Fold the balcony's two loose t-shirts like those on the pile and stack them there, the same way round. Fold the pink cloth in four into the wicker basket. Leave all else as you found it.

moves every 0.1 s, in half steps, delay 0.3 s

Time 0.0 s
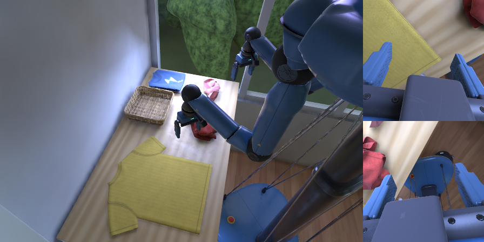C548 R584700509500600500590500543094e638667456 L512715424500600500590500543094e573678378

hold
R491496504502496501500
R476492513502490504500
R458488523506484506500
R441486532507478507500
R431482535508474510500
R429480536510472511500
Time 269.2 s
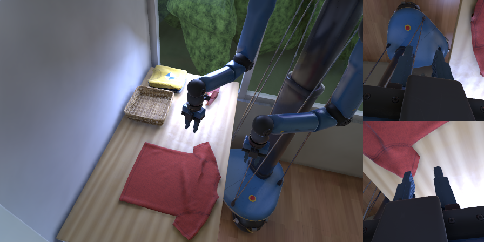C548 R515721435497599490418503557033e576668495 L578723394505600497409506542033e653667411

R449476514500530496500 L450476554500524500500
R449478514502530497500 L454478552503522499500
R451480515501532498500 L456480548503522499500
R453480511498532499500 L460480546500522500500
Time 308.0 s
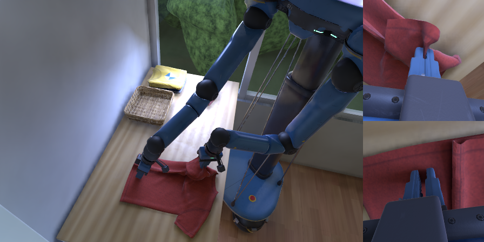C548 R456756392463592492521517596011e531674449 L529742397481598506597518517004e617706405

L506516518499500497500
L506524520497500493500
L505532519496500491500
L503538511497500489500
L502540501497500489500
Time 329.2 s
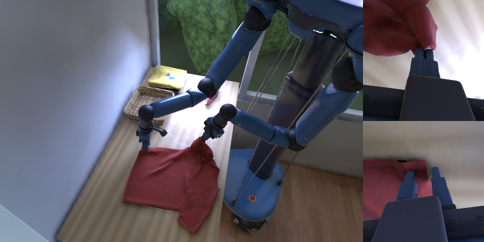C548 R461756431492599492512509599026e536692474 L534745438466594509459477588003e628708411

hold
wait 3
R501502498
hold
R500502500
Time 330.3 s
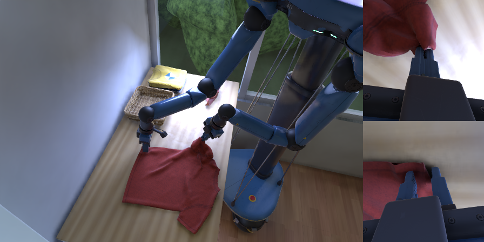C548 R461758431492599492512509599026e536692474 L534746439467594509459477588003e628708411

hold
R499502497500500500492
R499502497
R500502496500500500497 L500500500
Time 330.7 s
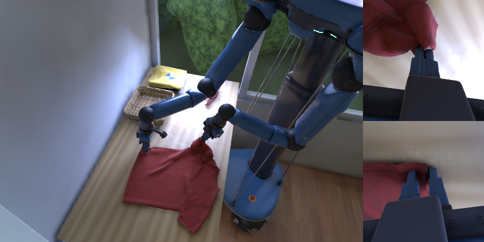C548 R461758430492599491512510599016e535691474 L534746439467594509459477588003e628708411

hold
R501504498500498500497
R499504497
R499504497
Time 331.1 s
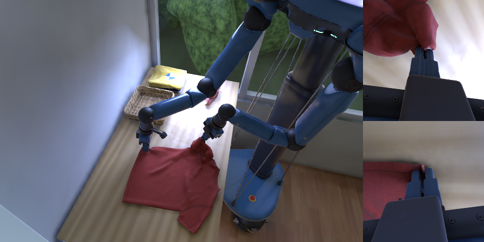C548 R461758430492599491512510599007e535691474 L534746439467594509459477588003e628708411

R502504497
R502504497
R501506498
hold
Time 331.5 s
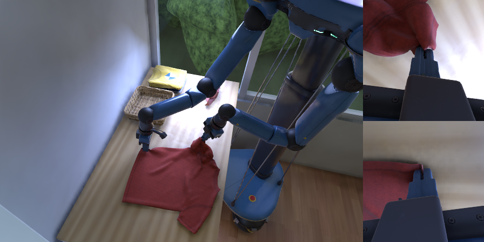C548 R461758429492599491512510599003e535691473 L534746439467594509459477588003e628708411

hold
R500504500
hold
hold
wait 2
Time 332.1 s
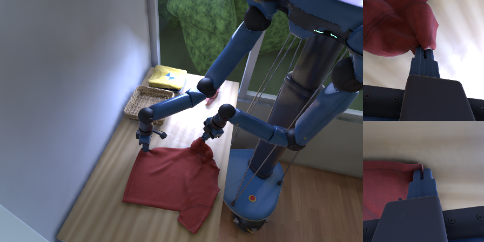C548 R461758429492599491512510599003e534691473 L534746439467594509459477588003e628708411

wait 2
R501502498503502502500 L498492492502504501500
R501498498505502503500 L495484481503508502500
R500492496507502507500 L494478468503514502500
R499488494509504508500 L494476461504518505500
R500486493509504508500 L493476458506520506500
R498484492511504509500 L494480456504524505500
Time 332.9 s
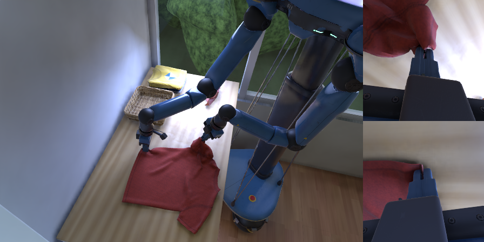C548 R461758429491599493512508599003e535691473 L533744437467594511462476589003e628708410

R499484490511502509500 L493482454506526506500
R498484487512502507500 L492484453507526504500
R497486486512502507500 L492488453506528506500
R497490486509500508500 L492490453506528506500
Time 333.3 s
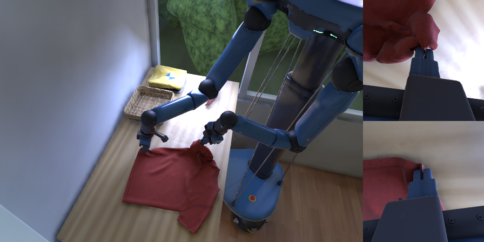C548 R460754427483599502515501599003e537691469 L532738426466592522480471594003e628708408

R497494486509502508500 L493496454506528506500
R498496487510502506500 L492500455506528506500
R498498487509502505500 L492504455507528504500
R498498487507502507500 L494506456507528504500
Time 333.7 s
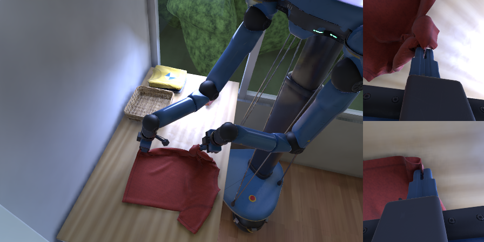C548 R460752424478597509516494599003e537689465 L530736415468589533502465594003e624707406

R499498486507502507500 L493510458506528506500
R498500487509502505500 L493512458506528506500
R497500486507500504500 L494514456506528506500
R498502487506500506500 L492516455505528508500
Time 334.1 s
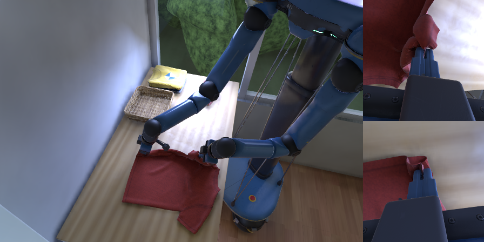C548 R459751421474595516518489598003e536687463 L528737407472586543521461590003e619706403

R498506487506502506500 L491520457505528508500
R498508487507502504500 L493526458505528508500
R498508487505502503500 L495530459505526508500
R497508489504502505500 L494532461503522507500
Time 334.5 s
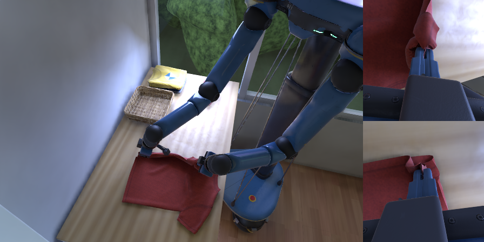C548 R459752418470593522519484597003e535683457 L526741396479582554544459580003e610703395

R499508490505502503500 L493534465502520508500
R499508490503500502500 L496536469502520508500
R499508490502500504500 L497530477503514507500
R499508494 L498522485501508506500
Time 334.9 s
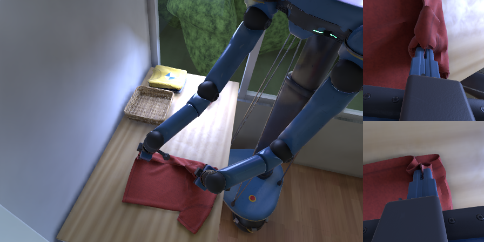C548 R458754416467591526521481596003e533680454 L525747388485579560559459569003e605700390

L500512493
L499502497499502502500
R502500501
hold
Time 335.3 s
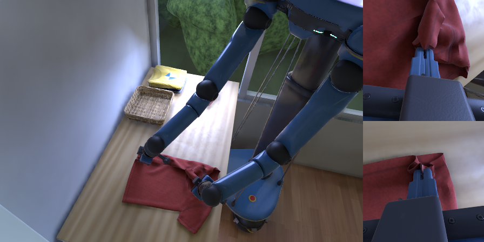C548 R458756414466590528522479595003e531675450 L524754383488577563569461561003e600697386

hold
hold
R497500489490496501500
R496498479482492503513 L502500501500500500513
R497496486486494503500
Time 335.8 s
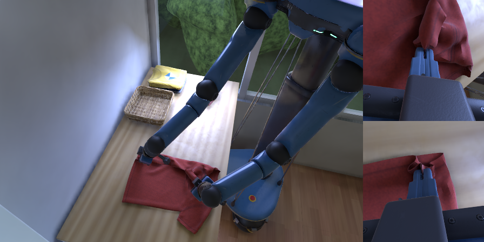C548 R458756414466590528522479595003e531675450 L524754382488577563569461561003e600697386

R499498494
hold
hold
hold
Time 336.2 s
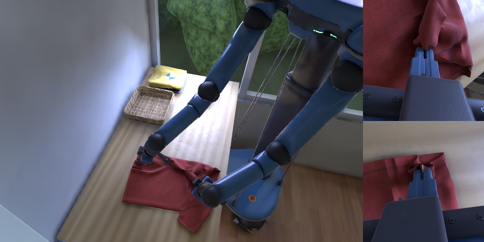C548 R457755411463591518519488597003e534680454 L524754383488577563569461561004e600697386

hold
hold
hold
hold
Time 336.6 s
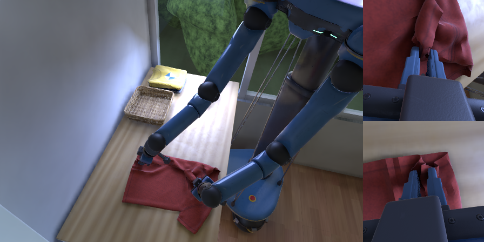C548 R457756410463591518519488598016e534680454 L524754382488577563569461561016e600697386

hold
hold
R499498494495498504500 L499496497
R498498485490496505500 L500492493
R496498476483496508500 L502484489
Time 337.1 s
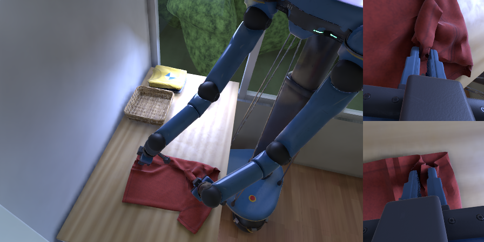C548 R457755411463591518519488598016e534680454 L524754382488577563569461561016e600697386

R496496472479494511505 L503478488498500499503
R498486473484496507500 L503474483492498498500
R500474477492498502509 L505470480486496496505
R502464482498500499500 L505466480480496495500
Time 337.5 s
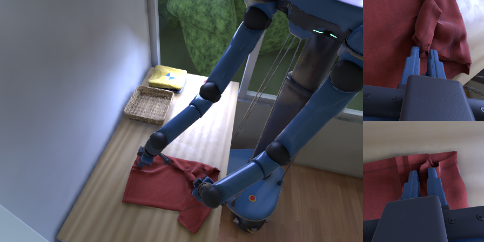C548 R456755406457590506516501599016e538685457 L524751380488577562569461561016e600697385

R505460489499502497500 L503466480478496494504
R505460491500504493500 L497468482475498494500
R508464495502506489505 L495470485474500493503
R508466495500508488500 L492470486474500493500
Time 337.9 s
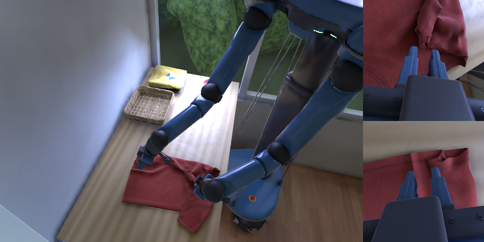C548 R457749402457590503515504599025e538685456 L525745376489585552566467567025e601698386

R509468496500508488500 L491472485474500493504
R507466497501508487500 L490472487474500493500
R507468500501508487503 L487474490475502494500
R506476499501506491500 L486480492479502496500
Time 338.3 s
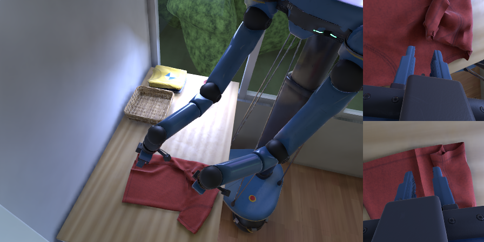C548 R458741401464593505521503598030e536682454 L524738373493594534564478573032e599697388

R504484500500504493500 L489486495485500498500
R503490499 L494492499492500498500
hold
hold
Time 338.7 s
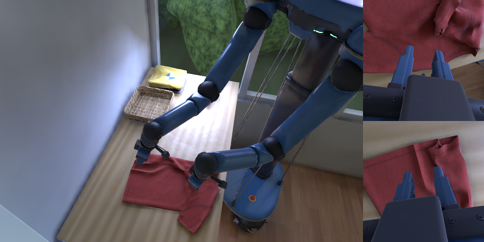C548 R460735400473596507526500597033e533678452 L521733370497599517564489576032e594695390

hold
hold
L505504510496502502497
L510510522492506502491
L517516534487508502500
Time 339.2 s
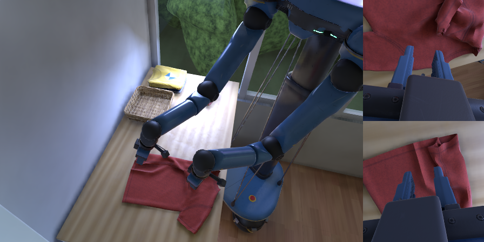C548 R460734400473596507526500597033e533678452 L521732370497599516564490576032e594695390

L519520542485510502486
L519524542482512503500
L517526541482512503493
L517528541487510502500
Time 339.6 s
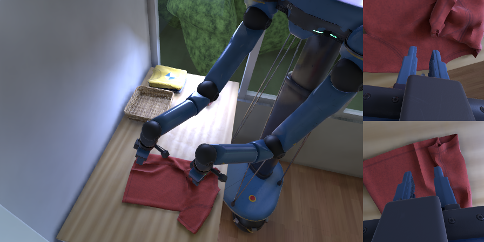C548 R460734400473596507526500597033e533678452 L524736377496600507568497573017e599699396

L515532540490508501497
L515536540493506500500
L515540540497502501495
L509542527
